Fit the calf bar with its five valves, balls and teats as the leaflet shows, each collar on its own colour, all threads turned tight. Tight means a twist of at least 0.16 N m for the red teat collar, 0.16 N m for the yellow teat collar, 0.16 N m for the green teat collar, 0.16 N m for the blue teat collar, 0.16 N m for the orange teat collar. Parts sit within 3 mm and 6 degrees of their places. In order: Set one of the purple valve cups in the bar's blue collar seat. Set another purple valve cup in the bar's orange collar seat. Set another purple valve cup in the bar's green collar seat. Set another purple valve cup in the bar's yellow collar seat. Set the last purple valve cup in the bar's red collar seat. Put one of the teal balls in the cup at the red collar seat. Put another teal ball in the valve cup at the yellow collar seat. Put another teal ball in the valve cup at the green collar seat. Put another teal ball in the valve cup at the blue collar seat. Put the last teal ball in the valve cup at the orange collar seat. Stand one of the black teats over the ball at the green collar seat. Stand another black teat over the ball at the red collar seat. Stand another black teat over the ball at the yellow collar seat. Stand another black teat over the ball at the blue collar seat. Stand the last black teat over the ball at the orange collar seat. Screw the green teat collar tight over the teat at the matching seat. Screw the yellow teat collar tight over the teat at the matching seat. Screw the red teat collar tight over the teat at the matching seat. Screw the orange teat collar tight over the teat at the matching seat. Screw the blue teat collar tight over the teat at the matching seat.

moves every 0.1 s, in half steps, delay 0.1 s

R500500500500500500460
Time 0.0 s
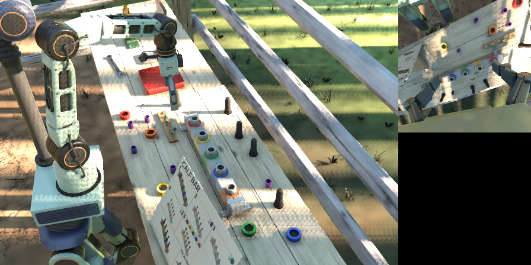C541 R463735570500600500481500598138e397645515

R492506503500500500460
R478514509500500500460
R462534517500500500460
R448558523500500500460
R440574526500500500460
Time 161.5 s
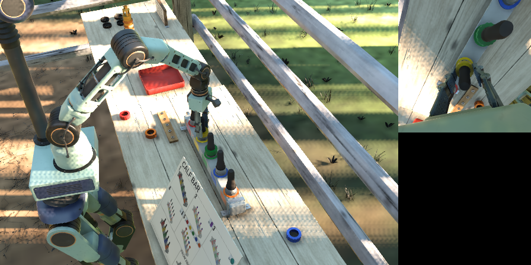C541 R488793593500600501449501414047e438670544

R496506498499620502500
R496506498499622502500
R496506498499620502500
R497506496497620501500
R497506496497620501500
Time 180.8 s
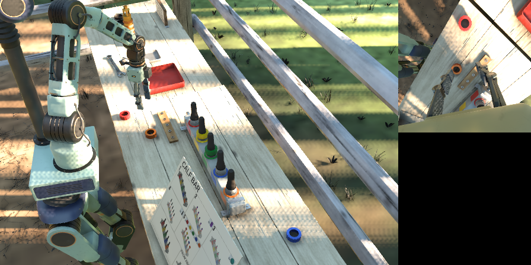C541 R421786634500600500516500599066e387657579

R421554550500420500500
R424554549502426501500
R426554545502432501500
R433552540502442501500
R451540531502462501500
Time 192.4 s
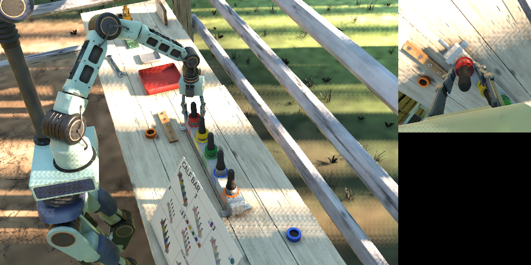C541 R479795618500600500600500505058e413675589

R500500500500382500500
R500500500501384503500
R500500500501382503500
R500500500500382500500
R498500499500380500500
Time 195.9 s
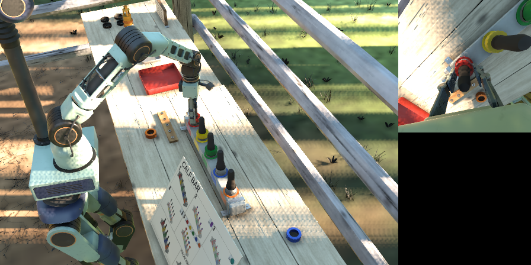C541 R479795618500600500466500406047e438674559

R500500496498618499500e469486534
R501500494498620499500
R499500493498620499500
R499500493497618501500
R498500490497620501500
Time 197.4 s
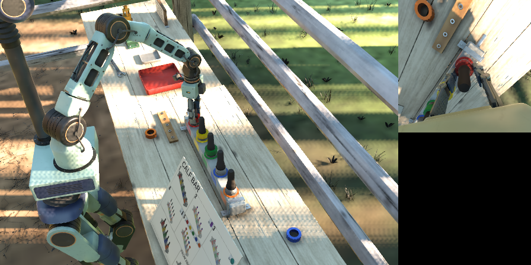C541 R480795618501600500544500590047e419672581

R491500500499620502500
R493500501499618502500e471514535
R495500502500618500500
R495500502500618500500
R496498503500620500500
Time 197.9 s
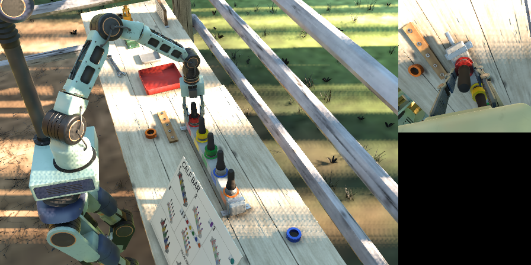C541 R479795617500600500600500499047e412675590

R498498504500610500511
R499498502500570500500
hold
hold
R501502498500492500500
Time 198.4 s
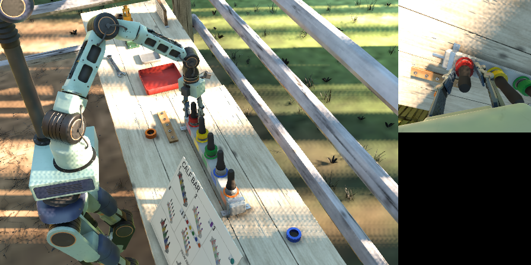C541 R479795618500600500579500439058e408678595

R500502500500450500500
R500500500500406500500
R498500499500386500500
R498500499500382500500
R500500500499380502500
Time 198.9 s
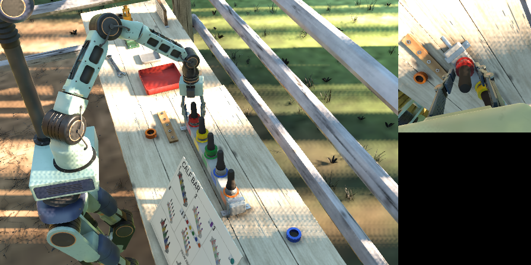C541 R479795618500600500600500504058e411675591

R500500500499380502500
R500500500502382501500
R500500500502382501500e522492473
R500500500500382500500
R499500502500382500500
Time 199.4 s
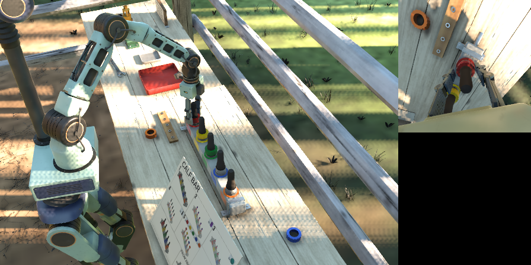C541 R479795618500600500528500596058e419672581

R500500500499382502500
R501500498499382502500
R500500500502382501500
R500500500502382501500
R500500500500382500500
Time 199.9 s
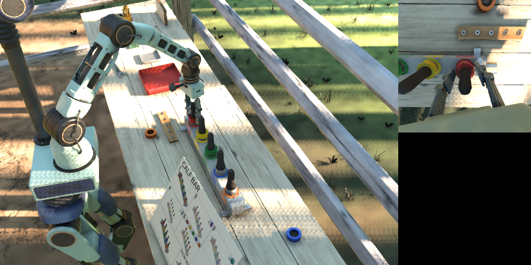C541 R479795618500600500426500567058e426671573

R499500502500382500500
R498500499499380502500
R498500499499382502500
R500500500502384501500
R500500500502382501500
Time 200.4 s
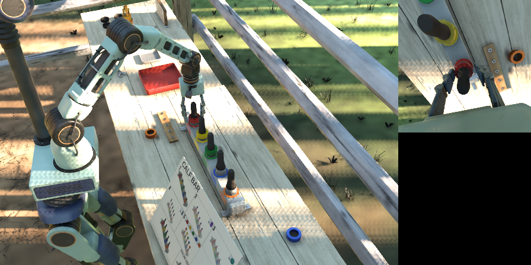C541 R479795618500600500404500473058e431672567

R500500500502382501500
R499502502500382500500e521508477
R500500500500384500500
R500500500500384500500
R500500500502382501500
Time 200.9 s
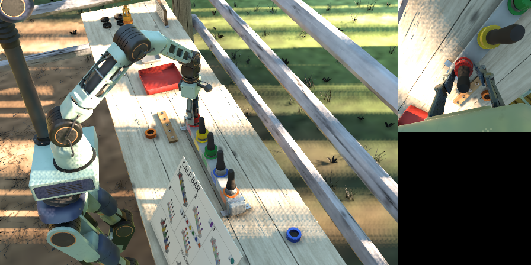C541 R479795618500600500482500402058e438674559

R500500500502382501500
R500500500500382500500
R500502500500390500483
R499500502500432500500
R500500500500474500500
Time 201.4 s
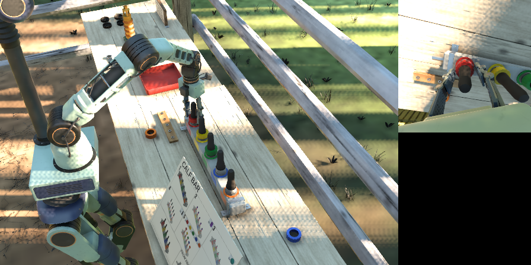C541 R479795618500600500576500435058e445679551

hold
hold
hold
hold
hold
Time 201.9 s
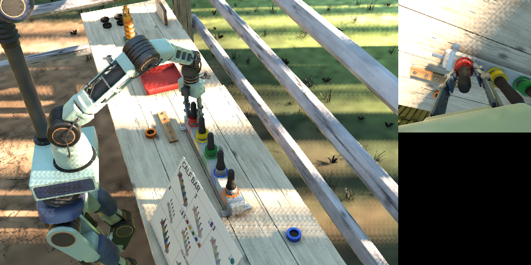C541 R479795617500600500579500439047e445679551

hold
R497500501502500501493
hold
hold
R497500501499548502504
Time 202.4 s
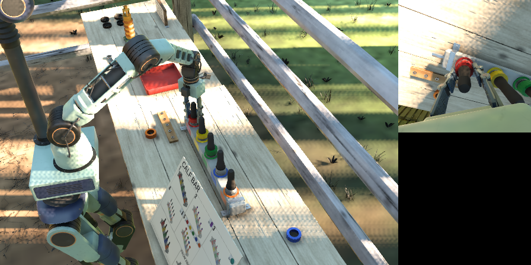C541 R479795617501600500579500439047e445679551

R497500501499594502500
R497500501500610500500
R498500499500612500500
R498500499500614500500
R499500497500612500500
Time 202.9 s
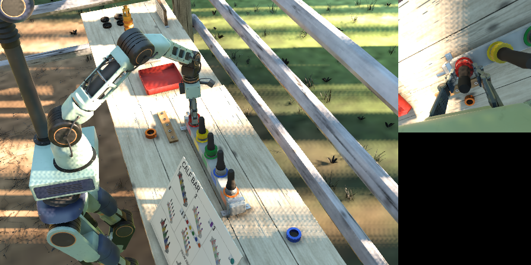C541 R479795618500600500505500400047e441676556

R499500497500610500500
R500500496500612500500
R500500496500612500500
R498500495498614499500
R498500495498612499500
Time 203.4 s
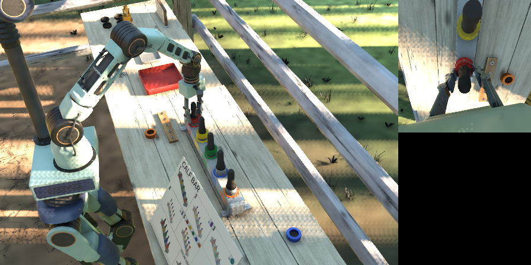C541 R479795618500600501416500445047e435673563

R497500492498614499500
R497500492497612501500e470494532
R497500492497612501500
R495500493497612501500
R495500493497612501500
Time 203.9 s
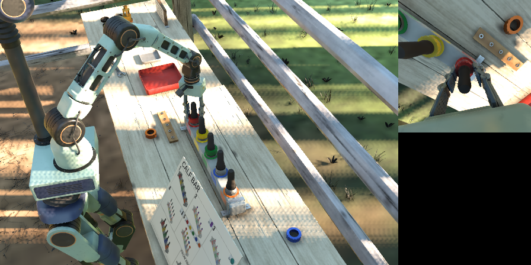C541 R480796619500600501416500554047e427671572

R495500493497612501500
R492500494497612501500
R492500494499612502500
R492500494499612502500
R493500496499610502500
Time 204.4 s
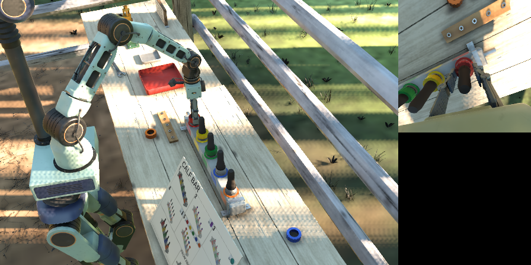C541 R480796618501600501495499600047e422672578

R493500496499612502500
R493500496499612502500
R492500498499612502500
R494500499499612502500
R494500499499612502500
